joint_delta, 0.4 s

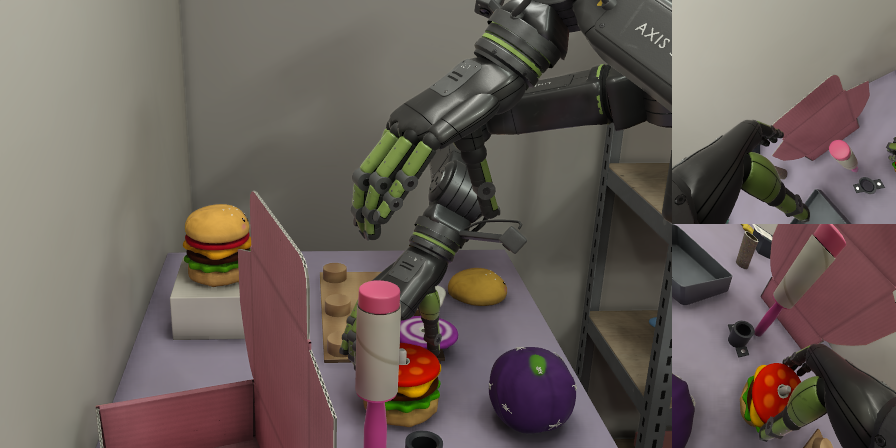R joints 70 43 -86 115 -137 63 -126, 473 -93 71, 1 0 -100, 90 43 0, 91, tips 15 -8 124, 21 98 126, 4 97 125, -13 94 122, -28 105 101. L joints 100 32 -70 97 68 -97 60, 533 114 351, 0 0 -100, -100 0 0, 96, tips 15 12 123, 21 -106 124, 4 -106 125, -13 -107 122, -28 -104 102. Torso joints 412. Base. Camera 793 759 611, -24 -90 -37, -97 26 1

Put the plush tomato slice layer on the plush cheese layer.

R501500500500500501500504t500497499i500504499m500503500r500504500l500504498 B500500500
